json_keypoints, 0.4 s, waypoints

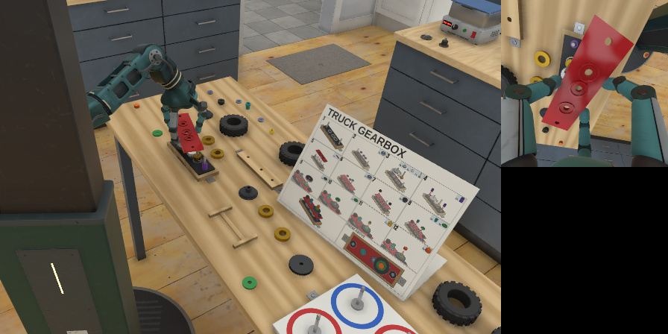R 290 -229 131, -1 0 -100, -26 96 0, 68, tips 0 -47 152, 34 20 152, -34 20 152. Base. Camera -747 -315 836, 77 -9 -63, -7 -100 5
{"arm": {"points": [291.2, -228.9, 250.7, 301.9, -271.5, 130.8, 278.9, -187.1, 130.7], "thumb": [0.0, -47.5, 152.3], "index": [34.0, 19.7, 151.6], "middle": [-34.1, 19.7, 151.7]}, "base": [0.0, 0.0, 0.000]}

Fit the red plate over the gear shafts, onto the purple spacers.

{"arm": {"points": [298.8, -199.5, 237.2, 316.1, -231.2, 117.1, 280.8, -167.9, 117.2], "thumb": [0.0, -30.4, 149.3], "index": [28.9, 7.6, 149.6], "middle": [-29.8, 7.5, 149.5]}, "base": [0.1, 0.0, 0.000]}
